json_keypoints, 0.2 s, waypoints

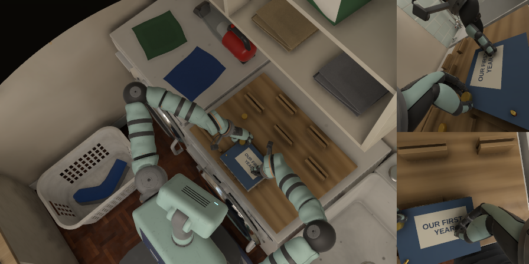R 424 91 911, -41 67 -62, 32 -53 -79, 0, tips 13 33 104, 18 41 105, 4 37 103. L 462 208 913, -1 1 -100, -78 62 1, 18, tips 13 -25 104, 20 -56 105, 5 -56 105. Base. Camera 144 -268 2485, 13 36 -92, 78 -61 -13
{"right": {"points": [473.5, 10.2, 985.8, 421.0, 95.9, 919.3, 427.4, 85.3, 903.6], "thumb": [12.8, 33.3, 104.0], "index": [17.9, 41.5, 105.1], "middle": [3.8, 36.9, 103.2]}, "left": {"points": [462.7, 206.9, 1032.7, 446.8, 219.8, 912.9, 476.2, 196.3, 912.4], "thumb": [13.1, -25.4, 104.0], "index": [19.6, -55.5, 105.0], "middle": [4.9, -55.7, 104.9]}, "base": [0.0, 0.0, 0.000]}

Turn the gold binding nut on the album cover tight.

{"right": {"points": [473.5, 10.0, 982.3, 420.7, 96.1, 916.7, 427.1, 85.6, 900.9], "thumb": [12.8, 36.5, 103.0], "index": [17.0, 38.8, 104.3], "middle": [2.8, 41.0, 104.6]}, "left": {"points": [464.2, 208.2, 1033.2, 458.1, 218.5, 913.2, 469.2, 198.4, 913.1], "thumb": [13.4, -37.9, 100.0], "index": [18.9, -50.1, 103.8], "middle": [5.4, -48.2, 102.0]}, "base": [-0.1, 0.1, 0.000]}
